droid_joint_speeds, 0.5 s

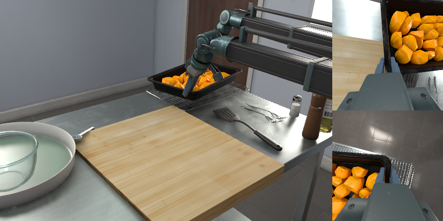R joints 53 223 223 12 -67 -20, 657 -896 102, 39 -19 -90, -56 -82 -7, 18. L joints -45 214 236 7 -63 12, 712 -528 106, 25 -39 -89, -55 -81 20, 17. Torso joints 731. Camera 686 668 599, 8 -90 -43, -99 -10 3

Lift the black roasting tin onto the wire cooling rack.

[0.03, 0.020, 0.021, 0.00, -0.01, -0.05, 1.00, -0.05, 0.034, 0.001, -0.03, -0.01, 0.06, 1.00, 0.002]
